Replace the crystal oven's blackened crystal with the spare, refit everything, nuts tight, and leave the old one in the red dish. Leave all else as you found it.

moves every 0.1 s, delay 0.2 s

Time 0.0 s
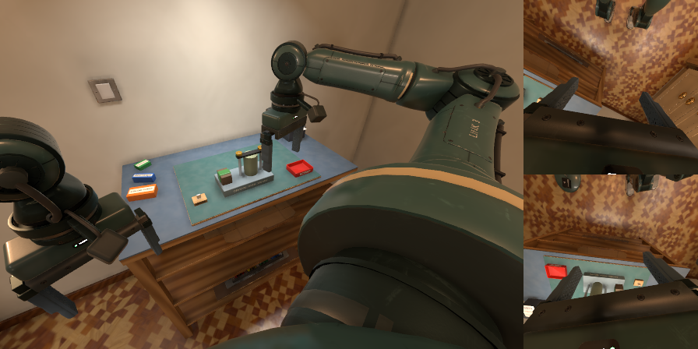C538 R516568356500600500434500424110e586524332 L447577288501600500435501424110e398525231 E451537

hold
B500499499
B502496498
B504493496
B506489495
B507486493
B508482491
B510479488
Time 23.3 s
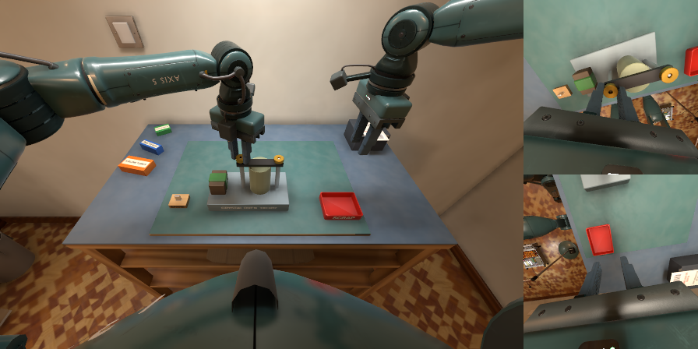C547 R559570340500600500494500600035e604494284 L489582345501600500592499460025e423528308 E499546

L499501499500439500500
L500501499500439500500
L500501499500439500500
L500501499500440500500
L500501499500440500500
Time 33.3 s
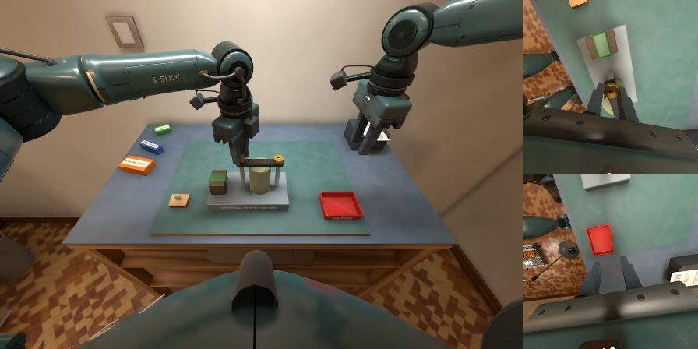C547 R559570340500600500494500600035e604494284 L489582345501600499537500593024e424526308 E499546

L499498500500466500500
L499496500
hold
L499498500
hold
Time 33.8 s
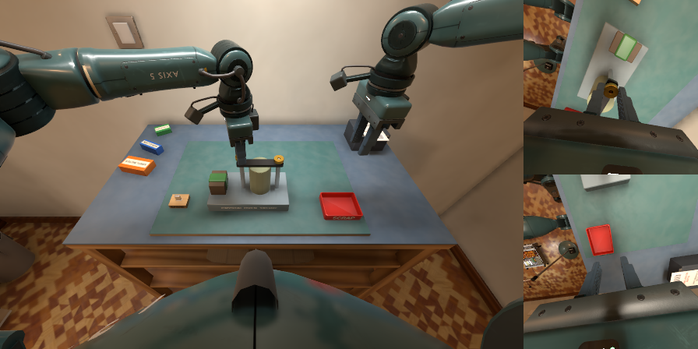C547 R559570340500600500494500600035e604494284 L489582345501600500476501597024e424524308 E499546

hold
L499494500
L499488500
L498481505
R498500500 L497480511500500500500
R491501501e498504505 L494485521
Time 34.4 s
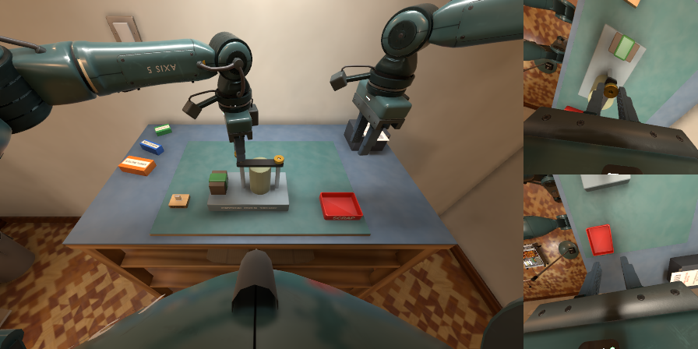C547 R559570340500600500494500600035e604494284 L489578345501600500476500597024e424522308 E499546

R480502502e494507511 L490494530
R468503504e486507517 L482504536
R459503505e481510522 L475512536
R456503504500499500500e485525527 L469519526
R460503503e494544529 L467524514
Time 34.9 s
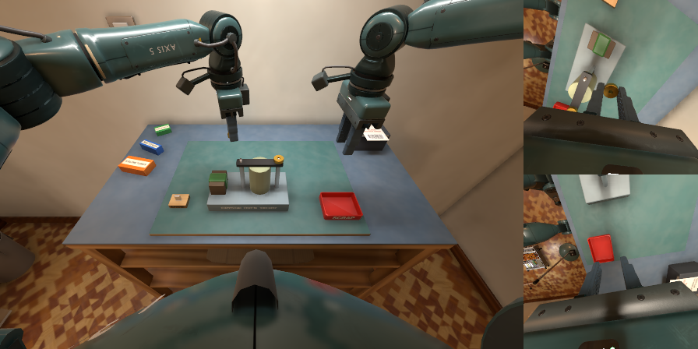C547 R548571341500600500494500600035e601496289 L482574359501600499476501597024e427521308 E499546

R475503502500500501500e498539521 L475519506
R491501501e501519508 L489509502
hold
hold
L500499500
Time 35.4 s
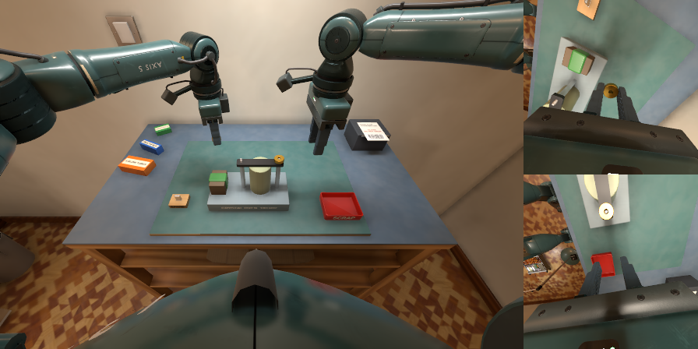C547 R535572342500600500494500600035e596511300 L471583365501600500476501597024e422527308 E499546

hold
R503499500501500500500
R506498501501500499500
R509496502501500498500
R513495504502500497500e503492495
R517493504502500496500e504488492
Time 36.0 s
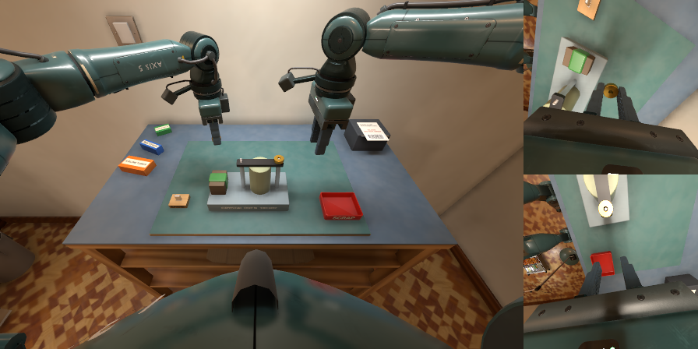C547 R536572342500600501494499600035e597511300 L471583365501600500476501597024e422526308 E499546

R521491504502500496500e505488491
R525489505502500496500e508489489
R528488505503500495500e508487488
R531486504503500494500e509486486
R535484503502500494500e509486484
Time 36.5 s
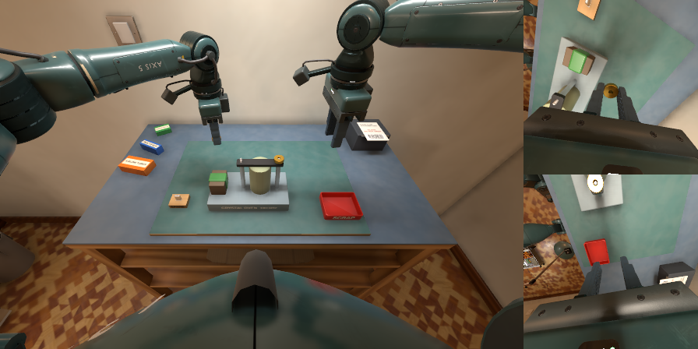C547 R546567344507600504493496600035e600506295 L471583365501600500476501597024e422526308 E499546

R538483501502501494500e510485481
R541481500502501493500e511485479
R543479498502501493500e512485477
R545479495502502494500e513486475
R547479492501502494500e514488472
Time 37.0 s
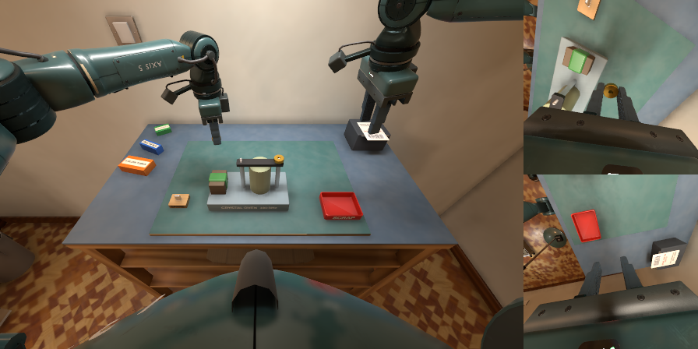C547 R565559346518598508494493600035e606498286 L471582365501600500476501597024e422526308 E499546

R549479489500502495500e514490471
R549480486500502496500e515491469 L500500500
R548481482500502497500e515493468
R547484478499501497500e515496467
R546487476498501499500e515500467
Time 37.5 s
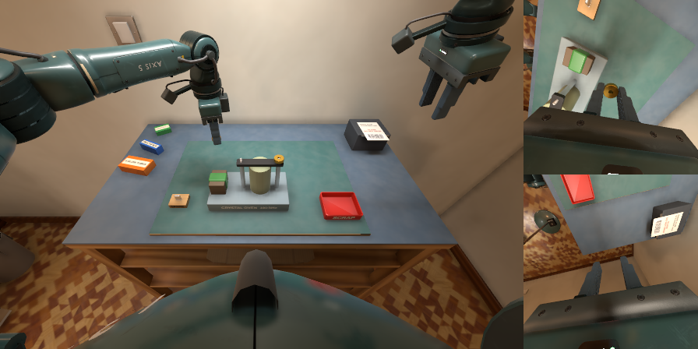C547 R591548341527596509496491600035e613492271 L471582365501600500476501597024e422526308 E499546

R544490474498501500500e515503466
R541494472497500501500e514506466
R538498470497499503500e514509468
R534502470497498504500e514512469
R529506470496497505500e514516471
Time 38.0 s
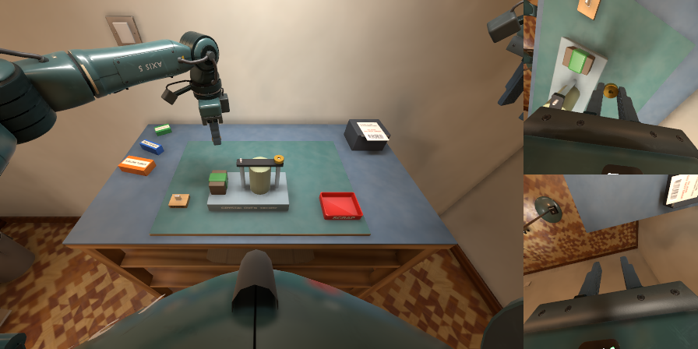C547 R614541327527596506497494600035e622493252 L471583365501600500476501597024e422526308 E499546

R524511471496495507500e513519474
R519514474496494508500e512521477
R514517477496492508500e511523480
R509520480497490509500e511526484
R504522483497489509500e510527487
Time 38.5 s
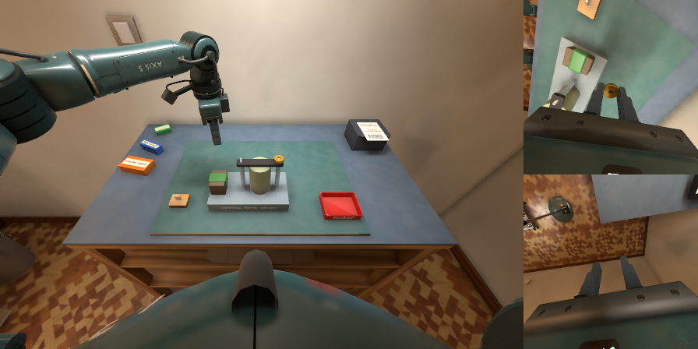C547 R629545312515599502490499599035e629502237 L471583365501600500476501597024e422526308 E499546

R500522487497487509500e509527492
R495522491498486510500e508528496
R491521495498484510500e507528500
R488520498498483509500e506527504
R485518500499482508500e505525507
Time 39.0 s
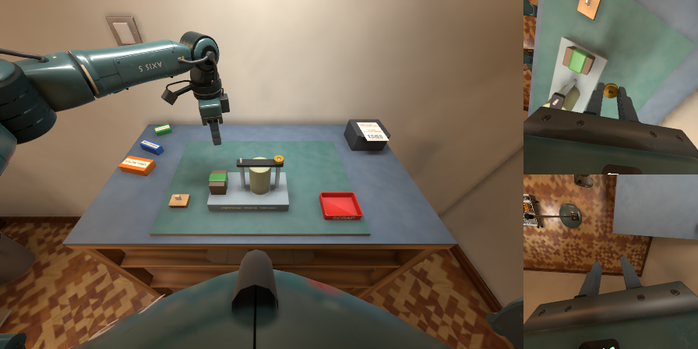C547 R630557304497600499468500595035e635517231 L471583365501600500476501597024e422527308 E499546

R483515504500480507500e504523510
R482512508501479506500e503520513
R483509512503479505500e502516515
R483506514504479504500e501513516
R483503514504479503500e500511518
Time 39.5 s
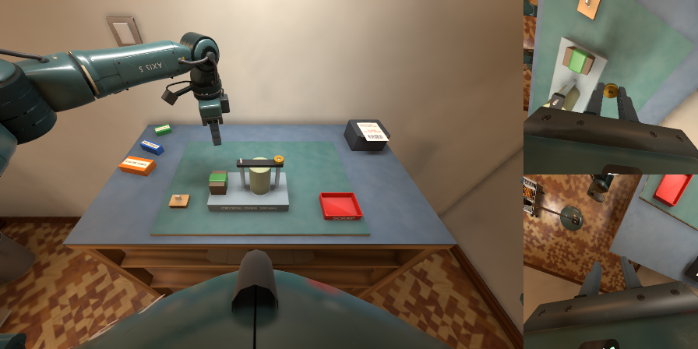C547 R622566305484599495437494577035e637530235 L471583365501600500476501597024e422527308 E499546

R483500515504479502500e499509519
R483498515505479501500e499507519
R484497515505479500500e498503518 Le500499499
R485495514504480499500e497499518 Le500500499
R486493513504482499500e497497518 Le500500499
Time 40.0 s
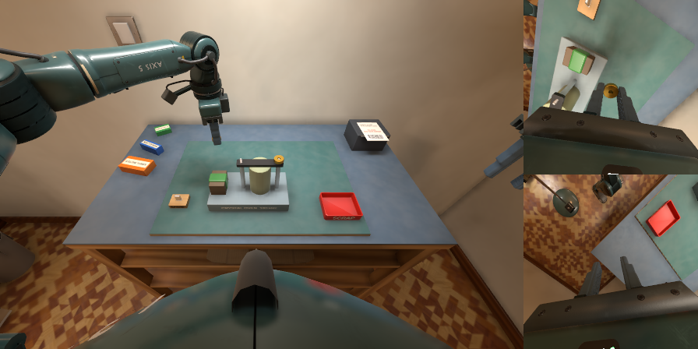C547 R613567313481598495412485546035e637536245 L471583365501600500476501597024e422527308 E499546

R487492511503483498500e497496516 Le500500499
R488491510503483497500e496495516
R489491510503484497500e496493513
R491491509503485496500e496492512
R492491508503487496500e496491511
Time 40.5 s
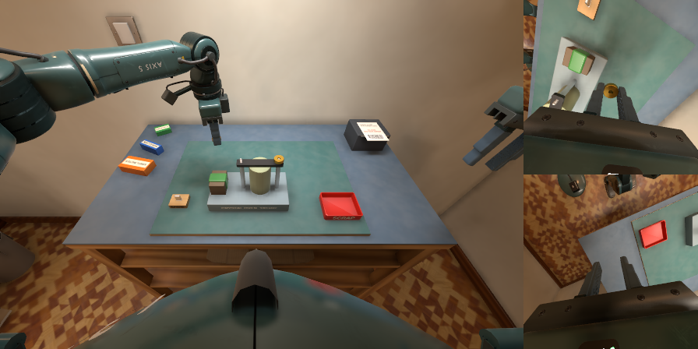C547 R606563320486599496402486512035e635534254 L471583365501600500476501597024e422526308 E499546

R493491507503488496500e497492508
R494491506502489497500e497491507
R495491505501490497500e497492507
R496492505501492497500e497493507
R497493504502493497500e498494504
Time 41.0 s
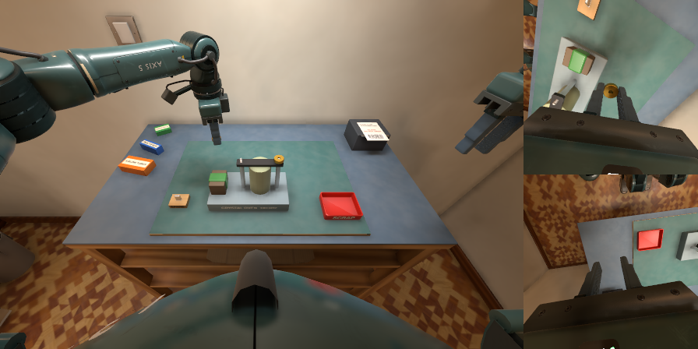C547 R601558324493600498401493487035e633529260 L471583365501600500476501597024e422526308 E499546

R498495503501494497500e498495504
R498496502501496498500e498494503
R499496502501497498500
R499497501
R500499500500499499500
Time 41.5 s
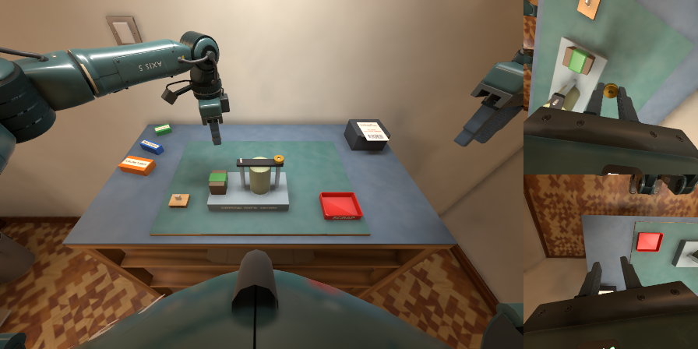C547 R600555326499600500403499475035e632526263 L471583365501600500476501597024e422526308 E499546

R500500500500499500500
hold
hold
R489502502500507500500 L483513502
R477505505500516500500 L466527505
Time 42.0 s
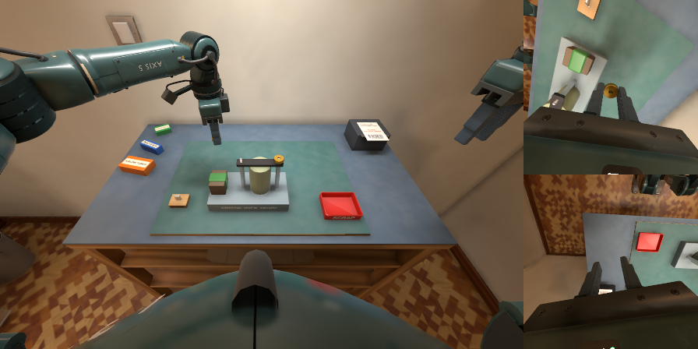C547 R600554326500600500404500472035e632525263 L471583365501600500476501597024e422526308 E499546

R462509508499524500500 L457534506
R453511510499530500500 L458533506
R449513510500533500500e484490528 L459532506
R449513510500534500500e481489529 L460532506
R448512510500534500500e477489531 L463534505
